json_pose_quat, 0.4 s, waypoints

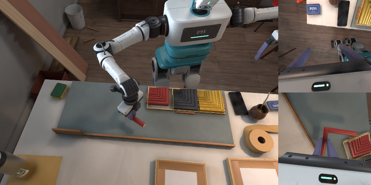R 468 -423 102, 1 0 -100, -70 72 -1, 19. L 291 365 212, 0 0 -100, 0 -100 0, 128. Base. Camera 871 -448 975, -52 8 -85, 16 99 -1
{"right": {"position": [0.468, -0.423, 0.102], "rotation": [0.003, -0.376, 0.926, -0.003], "gripper": 0.019}, "left": {"position": [0.291, 0.365, 0.212], "rotation": [0.000, -1.000, 0.000, 0.000], "gripper": 0.128}, "base": [0.000, 0.000, 0.000]}

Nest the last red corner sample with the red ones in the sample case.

{"right": {"position": [0.436, -0.338, 0.107], "rotation": [-0.001, -0.695, 0.719, -0.002], "gripper": 0.011}, "base": [-0.001, 0.000, 0.000]}
